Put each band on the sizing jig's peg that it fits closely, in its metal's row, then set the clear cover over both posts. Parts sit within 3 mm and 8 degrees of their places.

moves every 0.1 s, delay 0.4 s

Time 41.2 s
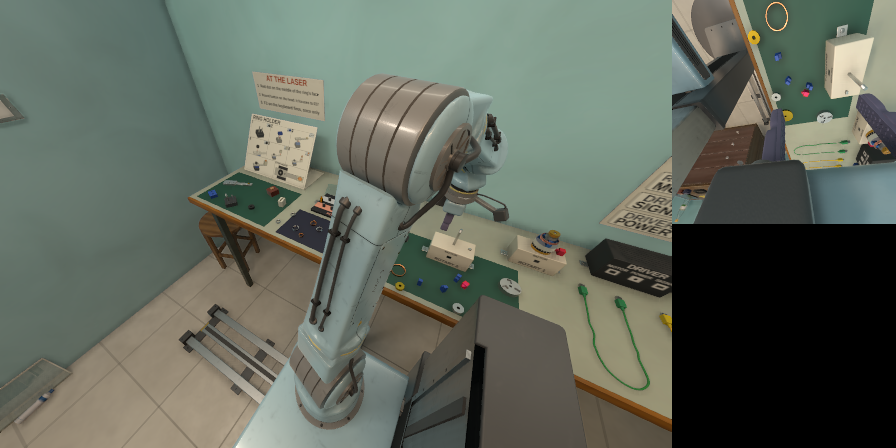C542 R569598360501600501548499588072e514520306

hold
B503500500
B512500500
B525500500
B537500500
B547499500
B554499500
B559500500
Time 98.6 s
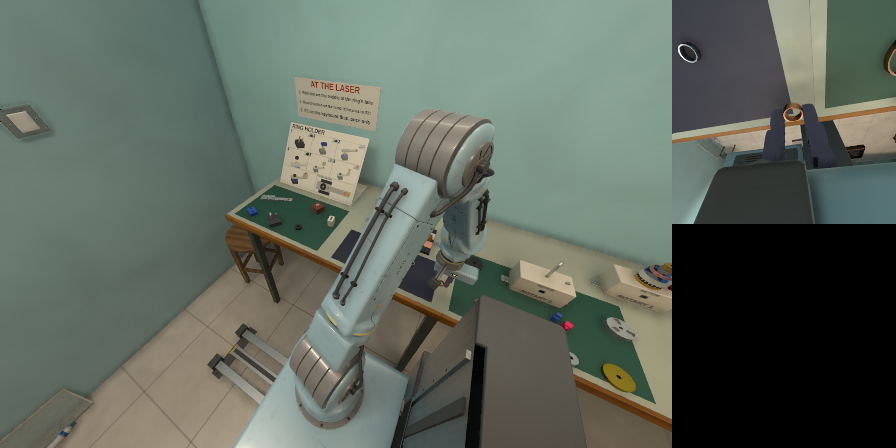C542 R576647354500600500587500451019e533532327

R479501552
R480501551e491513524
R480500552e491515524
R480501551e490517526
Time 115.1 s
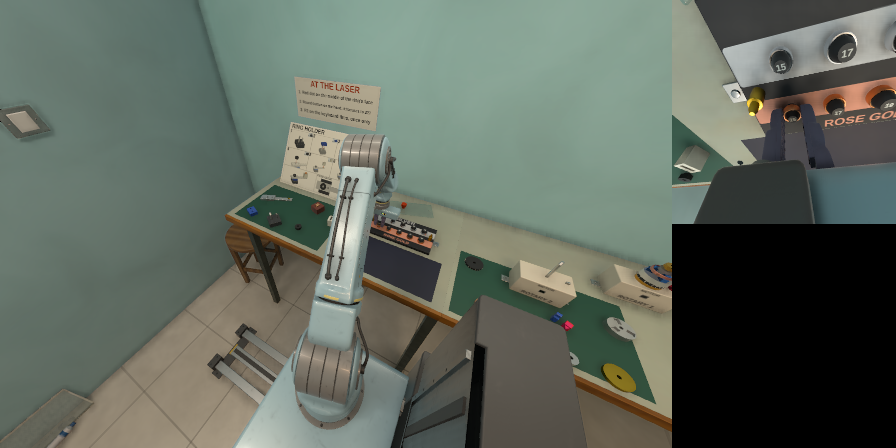C542 R540655424500600500588500452017e514554365

R500500500500500500511
hold
R499500501
R499499501
R499497500
R499491500
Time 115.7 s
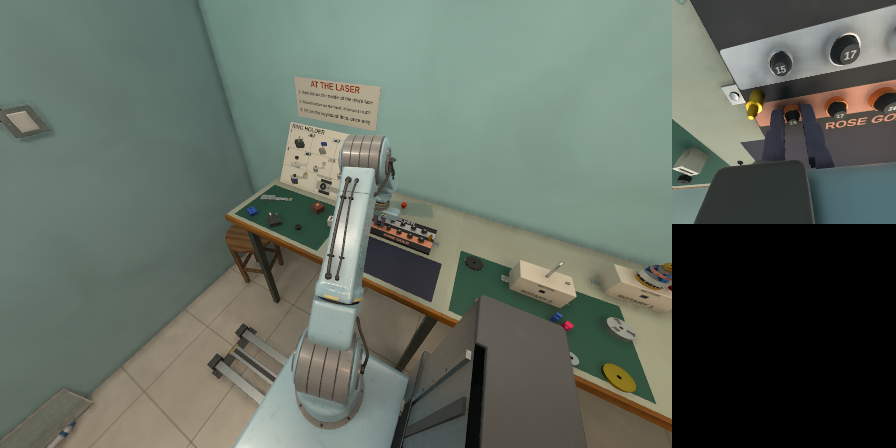C542 R540655424500600500588500452018e514555365

R501485502
R509481510502497499500
R519481519503494499500
R529488528504491499500
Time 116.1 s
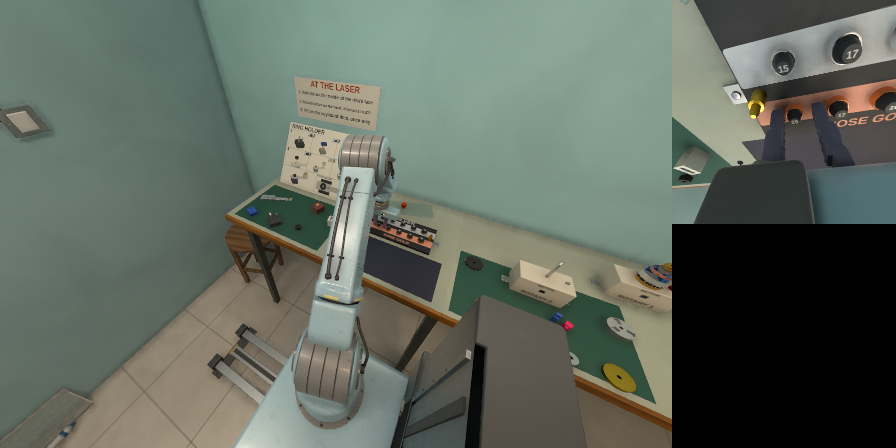C542 R540655424500600500588500452028e514554365

R535495535504490499500
R539499539504489498500
R537501538504490498500
R533501534504491499500
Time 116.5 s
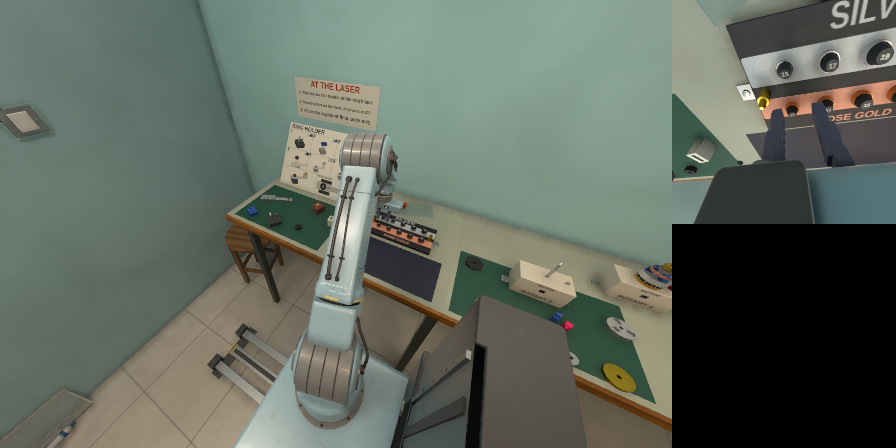C542 R544647428501600502590500456028e515554364

R530501531504492499500
R526503526504493499500
R520506520503494499500
R513507513502496500500
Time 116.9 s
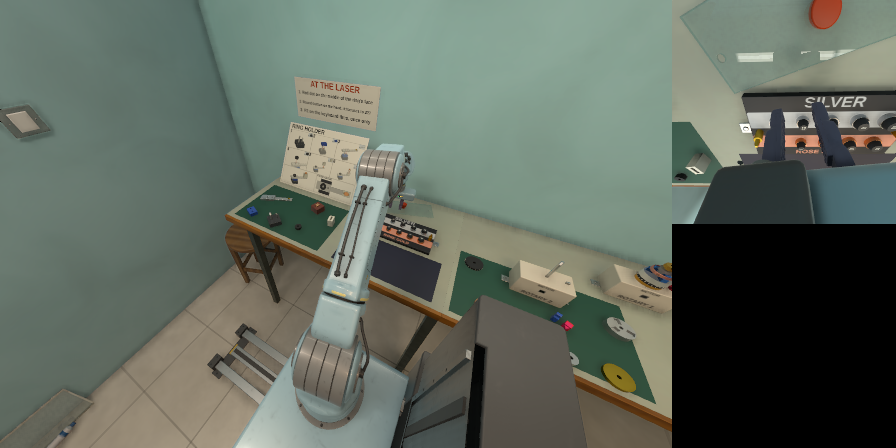C542 R559646444503600508596500471028e526567371

R506505506
R501503501
hold
hold
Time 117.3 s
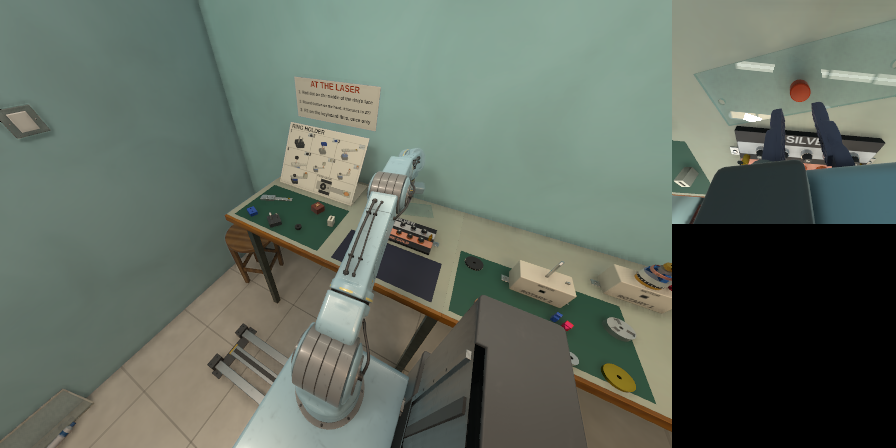C542 R570647455503599513598500481028e534585376

hold
R499506500500500500504
R498511499
R498514499
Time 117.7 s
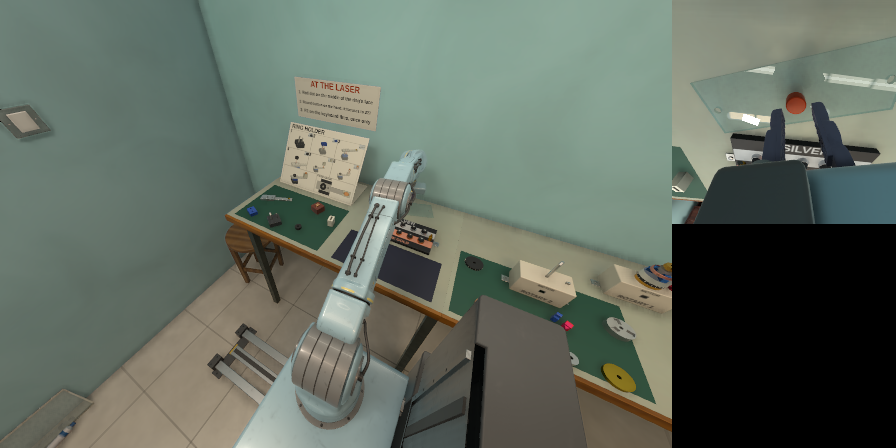C542 R572649457502599514598500483028e535588377

R499513500
R500511500
R500507500
hold
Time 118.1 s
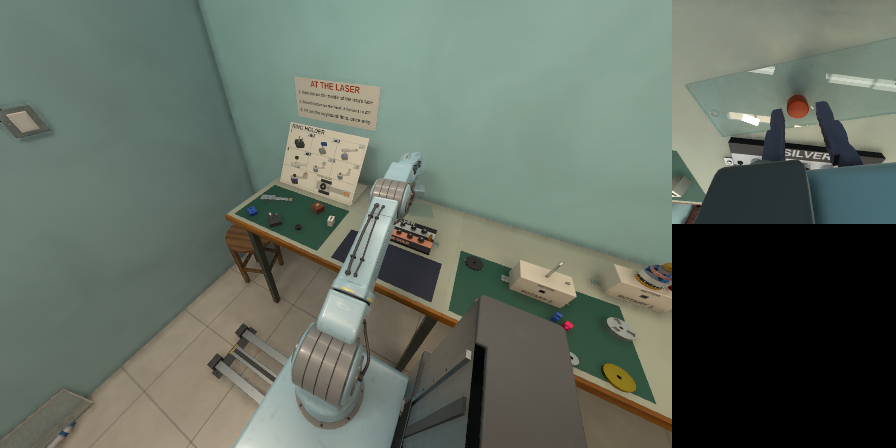C542 R571652456502599513598500483032e535589377

hold
hold
R500500500500500499468
hold
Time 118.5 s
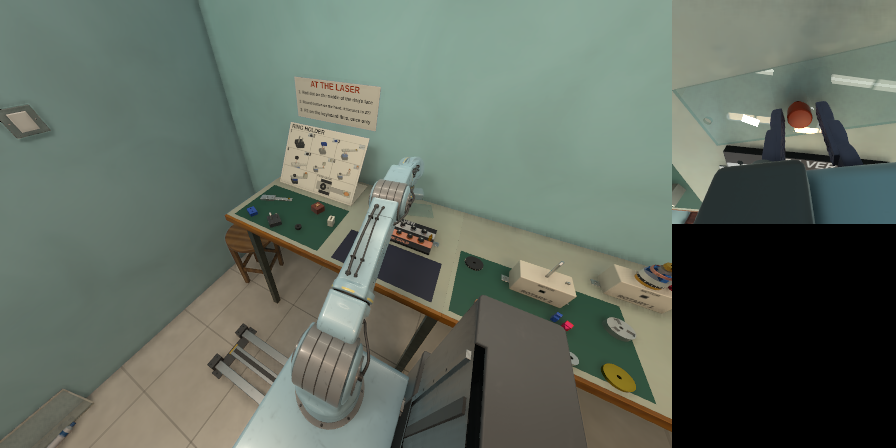C542 R571656456502599514598500483032e535590377

hold
hold
hold
hold
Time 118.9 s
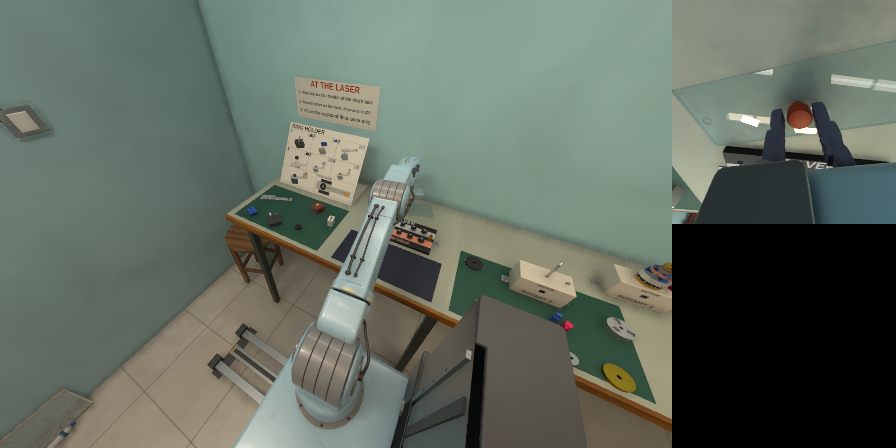C542 R571656456503599513598499483024e535590377

R500498500
R500492500
R500484500
R499475496500503500500
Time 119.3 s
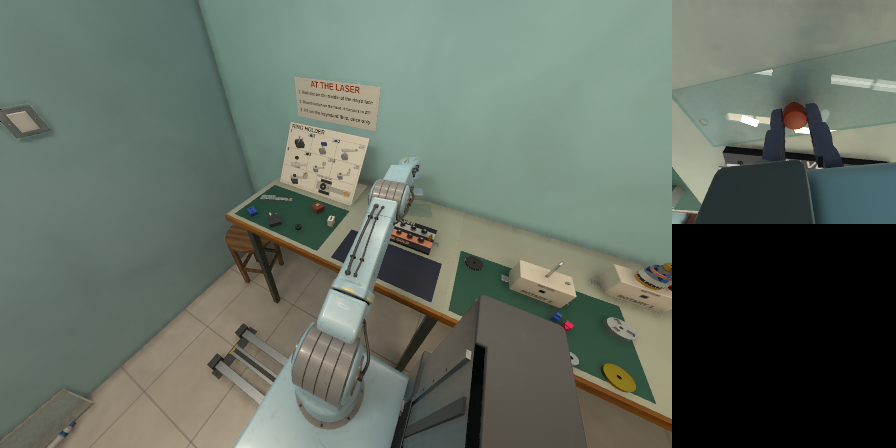C542 R571656456503599513598499483022e535590377

R498470491500506500500
R495475482500508500500
R493485473500508500500
R491491467500507500500
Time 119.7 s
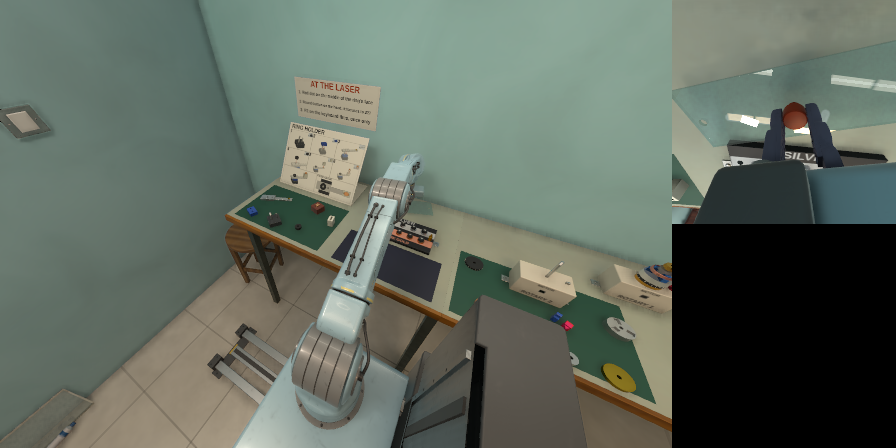C542 R571651456503599514598499482022e535588377

R490494461500508500500
R488497457500509500500
R487499454499509500500
R487501453499510500500
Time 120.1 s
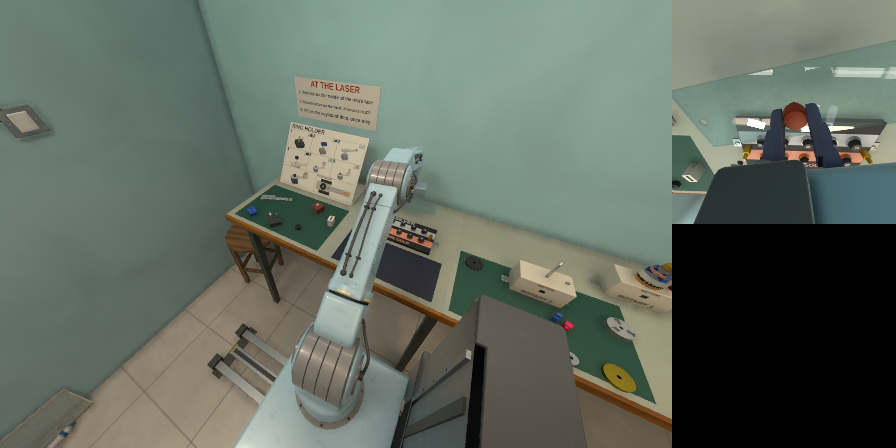C542 R569642447505599514596500471022e531573372

R490503462499509500500
R494506474499506500500
R497506488
R498504496
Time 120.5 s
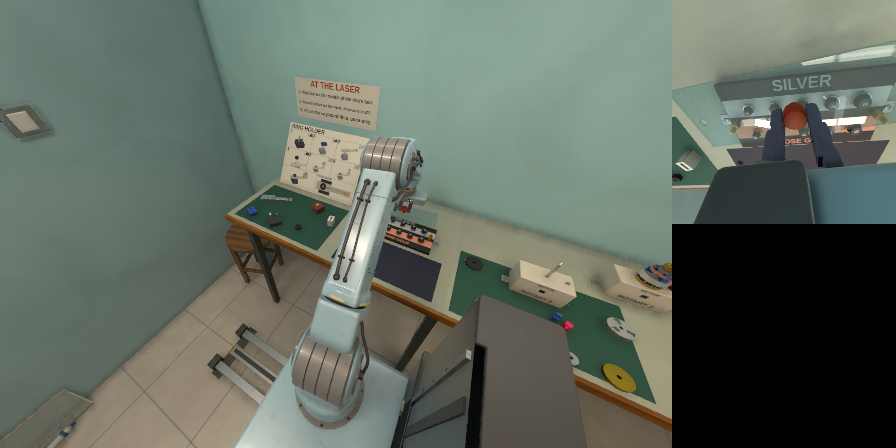C542 R564641429506599513591500459022e525554361

hold
hold
hold
R501503500
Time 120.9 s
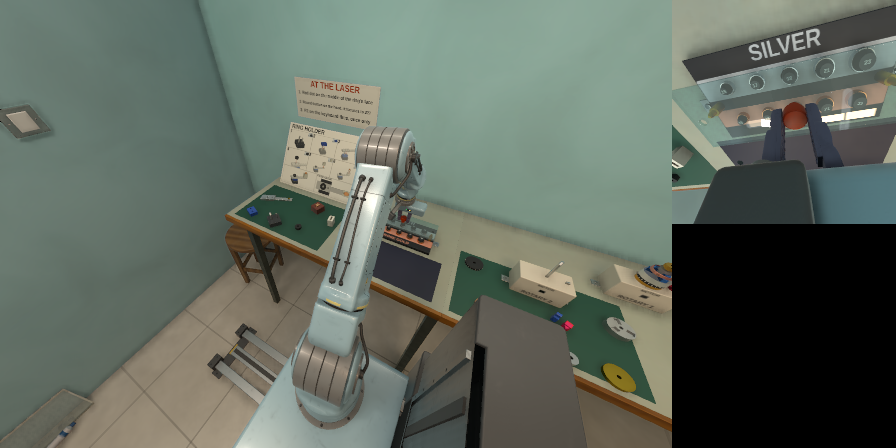C542 R562643419507599512588499452022e522547356

R501506500
R500507500
R500506500
R500506500
R500505500
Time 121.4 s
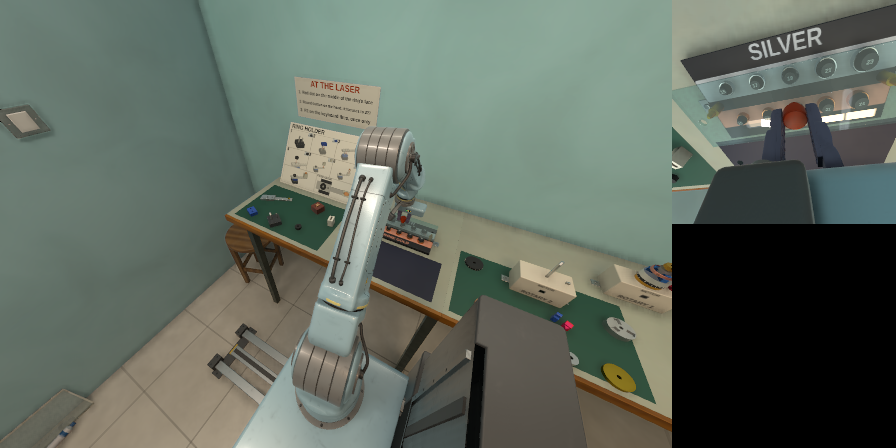C542 R562644419507599512588499452022e522548356

R500504500
R500503499
R500502500
R500501500
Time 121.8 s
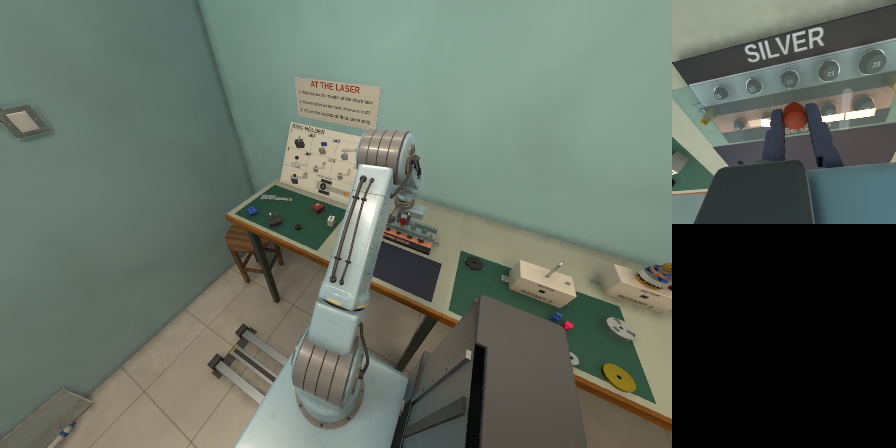C542 R562647419507599512588499452022e523549357

hold
hold
R499500500500500500518
hold
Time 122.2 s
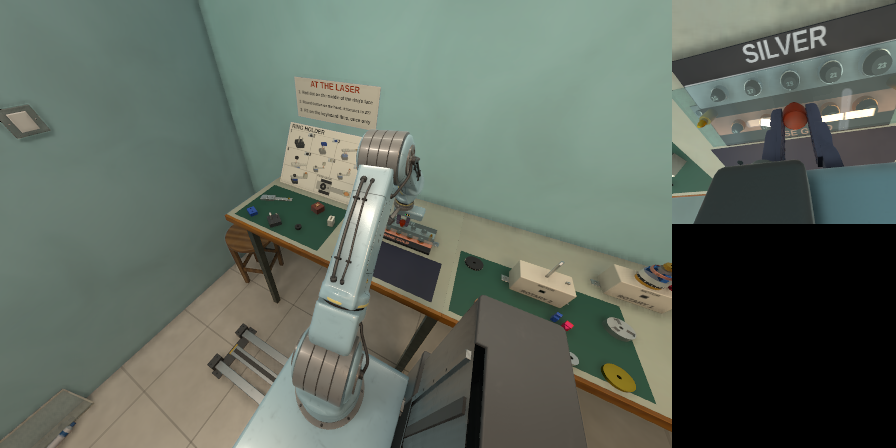C542 R562648419507599512588499452022e523549358

R499499501
R499497501
R499491501e501495495
R499483499
R497471494
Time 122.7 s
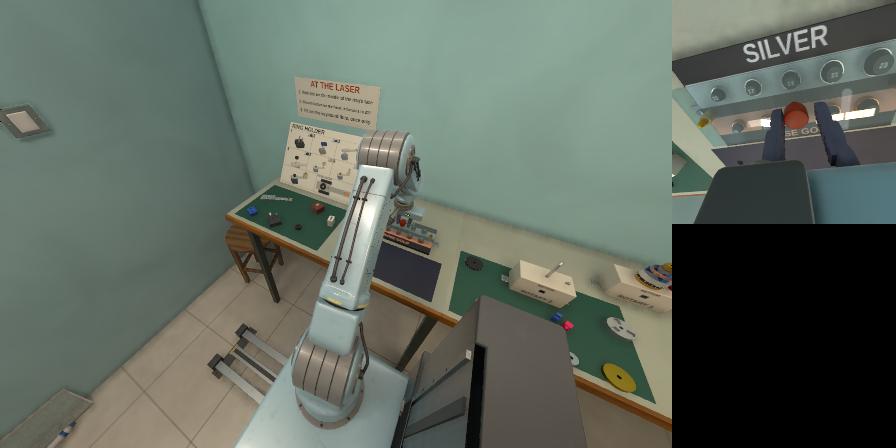C542 R562648419507599512588500452037e523549358

R493462488
R489461481
R488468478
R491481483
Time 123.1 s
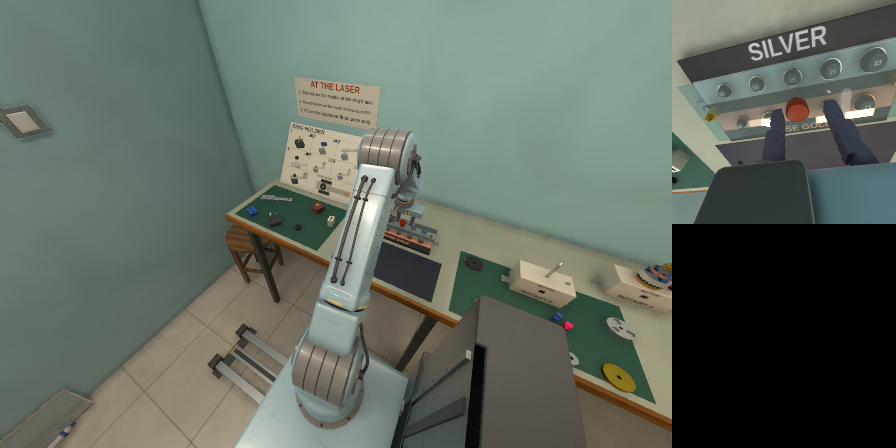C542 R561645419507599512588500452040e523548356

R495491491
R498497497
hold
hold
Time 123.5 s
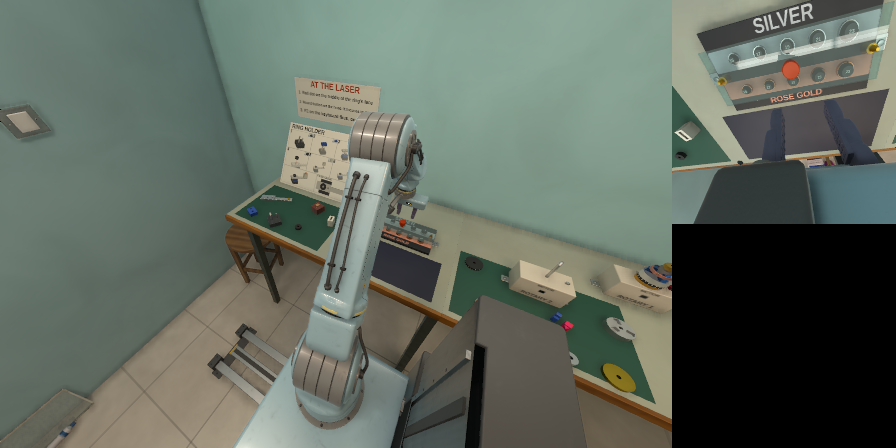C542 R557629412507599512588500452040e518537346

hold
hold
hold
hold
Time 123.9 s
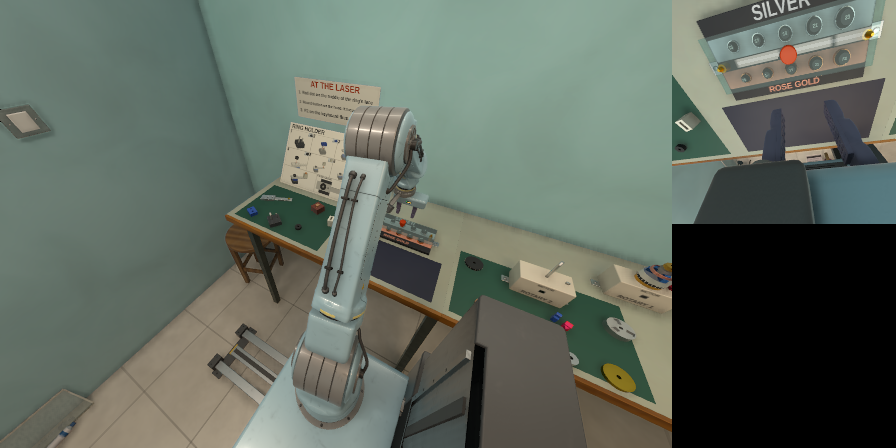C542 R556627410507599512588500452040e516535343

hold
hold
hold
hold
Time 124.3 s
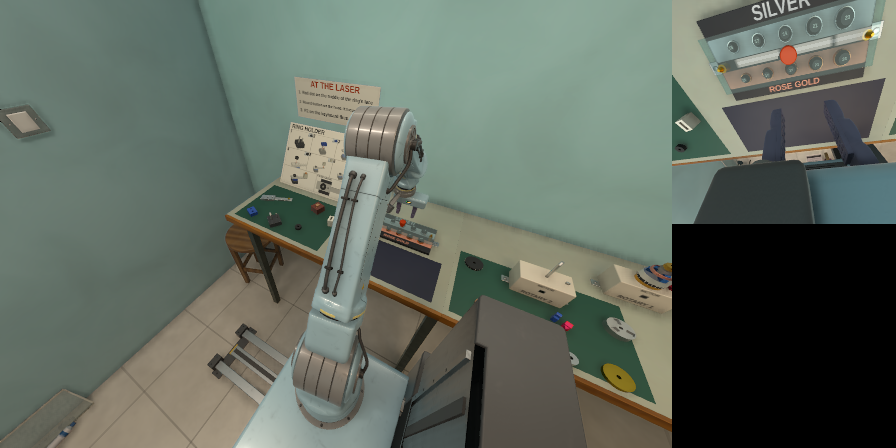C542 R556627410507599512588500452040e516535343

hold
hold
hold
hold
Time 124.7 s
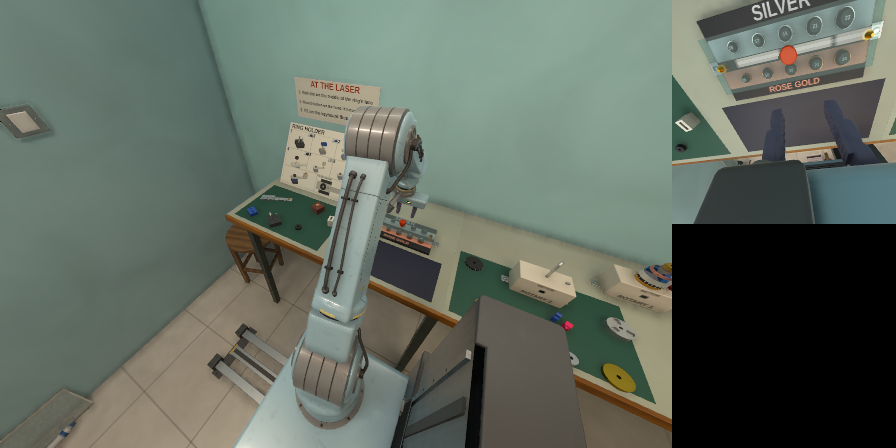C542 R556627410507599512588500452040e516535343

done
